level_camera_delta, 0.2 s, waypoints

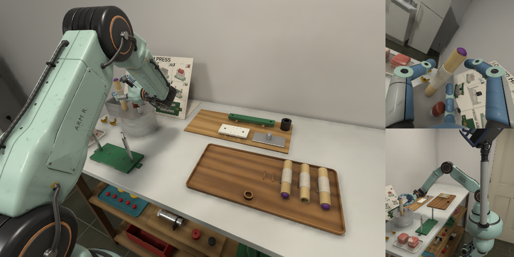R -340 344 807, -83 9 56, 55 -6 83, 64, tips 0 -40 148, 35 21 147, -35 20 146. Base. Camera 553, -5 58 81, 100 9 0

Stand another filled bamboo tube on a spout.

R505499497500499499490t500505499i495497500m504498500 B500500500
